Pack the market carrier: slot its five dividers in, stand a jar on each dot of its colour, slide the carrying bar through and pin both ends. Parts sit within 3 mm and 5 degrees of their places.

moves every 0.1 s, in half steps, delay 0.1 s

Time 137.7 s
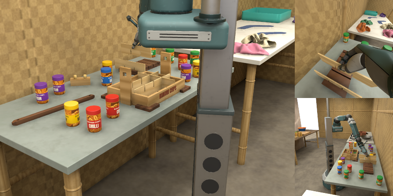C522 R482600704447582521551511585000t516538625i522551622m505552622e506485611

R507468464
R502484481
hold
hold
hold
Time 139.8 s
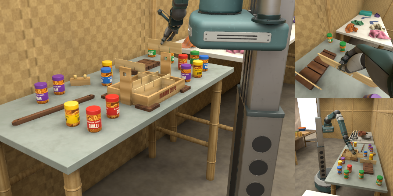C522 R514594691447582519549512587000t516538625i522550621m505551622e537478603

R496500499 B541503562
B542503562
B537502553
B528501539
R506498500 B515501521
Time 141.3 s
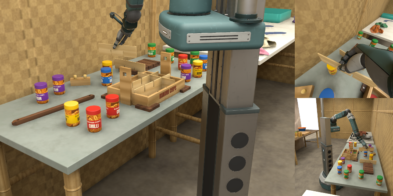C522 R461594665444583507530512595000t516538625i522550621m505551622e503471592

R564500421496508502500
R564500421496508502500
R562500421496508502500
R562500421496510502500
R562500421496510502500
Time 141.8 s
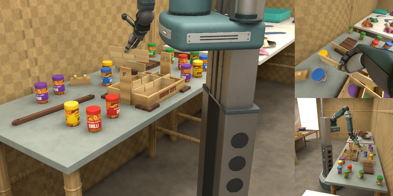C522 R478594644443582509537516592000t516538625i522550621m505551622e509462589

R562500421496510502500
R562502423496510502500
R558514427496510502500
R551528437498510502500
R534544456498508500500
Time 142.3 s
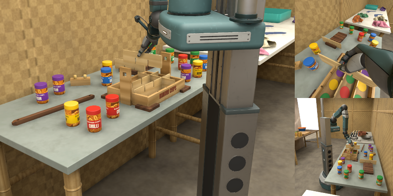C522 R494595624443581513546519587000t516538625i522550621m505551622e514462591

R519556475498504500500
R509554490
R504542496
R502522498
R500508500
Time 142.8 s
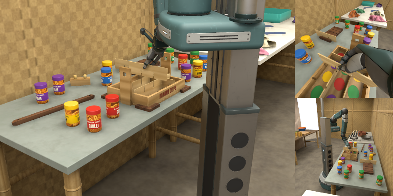C522 R498608619443581513548520585000t516538625i522550621m505551622e513474597

hold
hold
hold
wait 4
R500502500
R498508500
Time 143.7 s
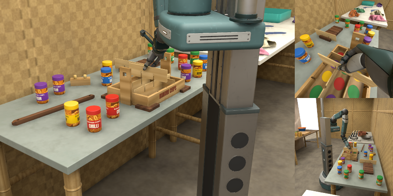C522 R498608619443581514548519585000t516538625i522550621m505551622e513474597

R498516500
R500520498
R500520498
R500516500
R500512500
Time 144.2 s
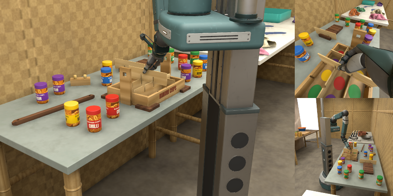C522 R498613619443581513548520585000t516538625i522550621m505551622e513479599

R500508500
R500506500
hold
hold
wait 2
R500508500
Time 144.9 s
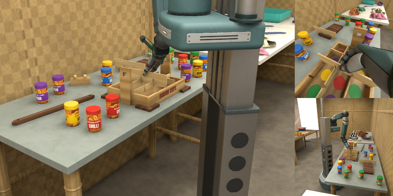C522 R498614619443581513548520585000t516538625i522550621m505551622e513481599

R500516500
R500526500
R500534500
R500536498
R500530498
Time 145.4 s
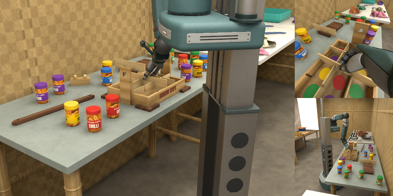C522 R498620619443581513548520585000t516538625i522550621m505551622e512486601

R502522500
R502516500
hold
hold
hold
hold
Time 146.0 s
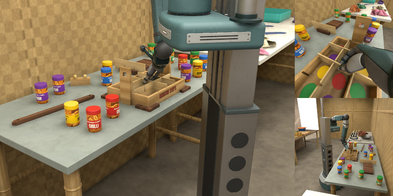C522 R498625619443581514548519585000t516538625i522550621m505551622e512492602

hold
Rt501515495i499497499m500500501
R500502500500500500500t499500500i500499500m500499500
Rt500498500i500502500m500502500
R500500500t500496500i501503500m500504500
R500476500t500488499i501513502m500512501
R498450504t499488498i500518503m500513502
R485434515502498500500t499493499i499513503m499509502
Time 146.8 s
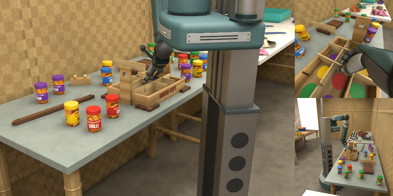C522 R498621619443581514548519585015t516529625i523559623m505560623e512487601

R472434529502496500500i498503501
R468452536502494500500t500501500i499499501m499502501
R470474532
R481488521502498500500t500501500
R492496508
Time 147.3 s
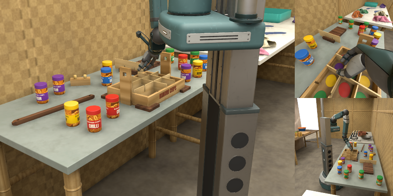C522 R492609626442581513545518587026t515526624i522567625m504567625e510475596

R498500500500500500500
hold
hold
B500500499
B504500489
B510500471
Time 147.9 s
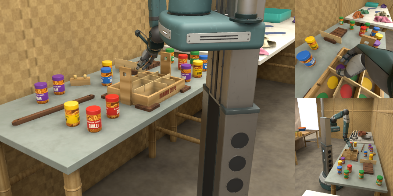C522 R491609627442580513545518587026t515526624i522567625m504567625e510475596

R500500500 B516499451
B519499439
B517499443
B512499456
R502500500 B506499477
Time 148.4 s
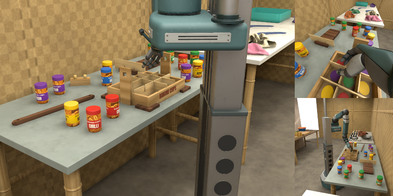C522 R501609634445581522558518579026t515526624i522567625m504567625e514475601

hold
R500500498
hold
hold
hold
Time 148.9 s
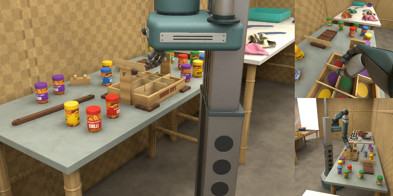C522 R502609634445581523559518578026t515526624i522567625m504567625e515475601

R500500500
hold
hold
R495482511
R489464526502498500500
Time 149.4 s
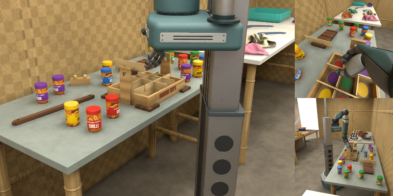C522 R501608635445581522559518578026t515526624i522567625m504567625e515474601

R476470553502496500500
R466486581504494500500
R460494598504494501500
R458494600504494501500
R458494598504496501500
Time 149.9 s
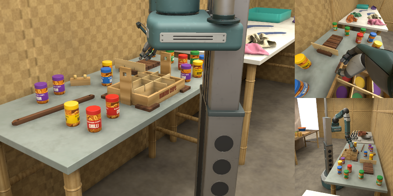C522 R492603656444580522555516582026t515526624i522567625m504567625e511473600

R460494598506496501500
R460496598506496501500
R460496600506496501500
R460496600504496501500
R462496597504496501500
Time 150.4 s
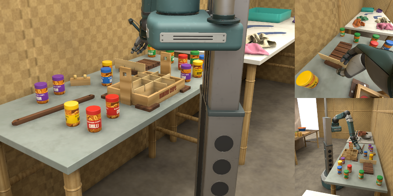C522 R481602682442578523552513584026t515526624i522567625m504567625e507482603

R463504593506498501500
R466516585506498501500
R476538563
R487556538
R496558517502500500500
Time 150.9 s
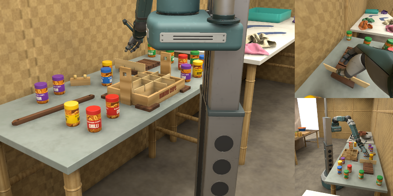C522 R472609701441577524550512586026t515526624i522567625m504567625e505501606

R500546504
R504526500
hold
hold
R500500500
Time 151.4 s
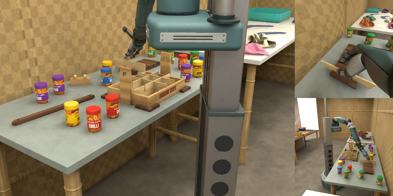C522 R472615702441577525550511586026t515526624i522567625m504567625e505508606

hold
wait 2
R500512500
R500526500
R500534498
R500532500
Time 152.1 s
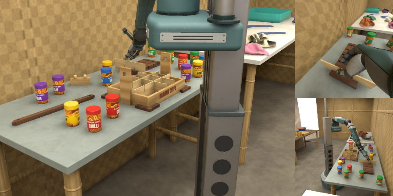C522 R472619702441577525550511586026t515526624i522567625m504567625e505513606

R500528500
R502524500
R502514498
hold
R500500500
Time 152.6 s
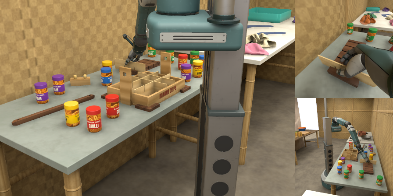C522 R472625702441577525550511586026t515526624i522567625m504567625e505518605

hold
hold
Rt501508500i500493500m500493500
Rt502521497i499485496m500488499
Ri499484495m500488498
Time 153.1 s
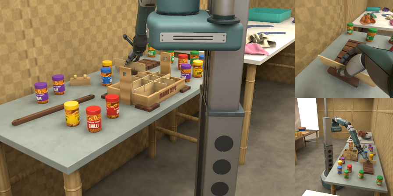C522 R472625702441577525550511586011t516534624i521560625m504561625e505518605

Ri499486495m500491499
Rt501511497i499485494
Rt502517495i499485494m500494499
Rt503524491i499484492m501492497
Rt503528488i499482490m501492495
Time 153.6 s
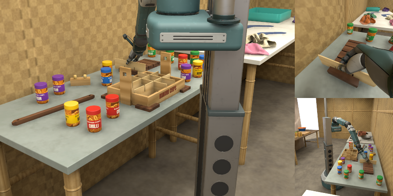C522 R473625702441577525550511586000t517540625i521553623m504554625e505518605

Rm501491494
Rm500490493
hold
hold
R500478500
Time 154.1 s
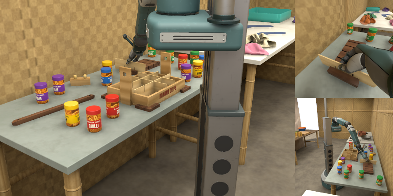C522 R472625702441577525550511586000t517540625i521553623m504553624e505518605

R500454498
R500436496
R501430488
R500428470
R500434448500498500500
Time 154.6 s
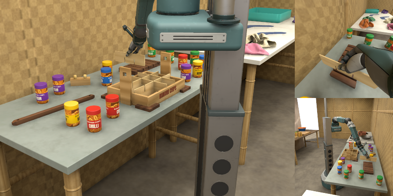C522 R473609699441577525550511586000t517540625i521553623m504553623e505499605

R501450423
R500464405498496500500
R499470397498496500500
R499472397500494500500
R500474401
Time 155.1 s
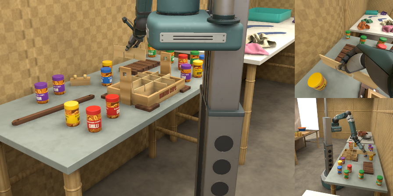C522 R474598675440577524547510587000t517540625i521553623m504553623e503478600

R499476407498494500500
R497482426
R496488450
R497494474
R497498492500498500500
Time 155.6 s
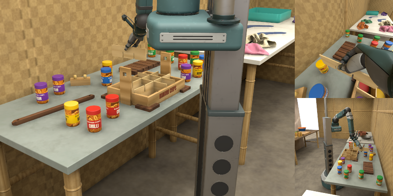C522 R474594659439577522545511589000t517540625i521553623m504553623e502468596

hold
hold
B499500500
B494500503
B484500509
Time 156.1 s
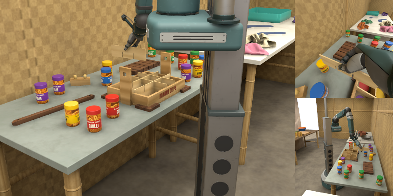C522 R473594658439577521544511589000t517540625i521553623m504553623e502468595

B472500514
B461500514
R504498500 B452500519
B445500525
R500498498 B439500530
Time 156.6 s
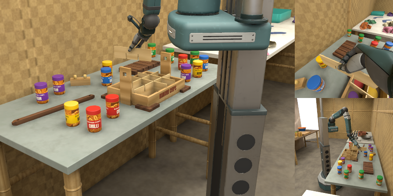C522 R482594651438577515535511593000t517540625i521553623m504553623e517468592

B435499534
R500500500 B433499538
B433499539
B436499538
B440499537
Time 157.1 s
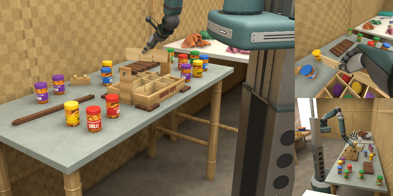C522 R499594643436577506522511597000t517540625i521553623m504553623e542468589

B447500533
B454500528
B464500524
B474501518
R500500500 B486501510
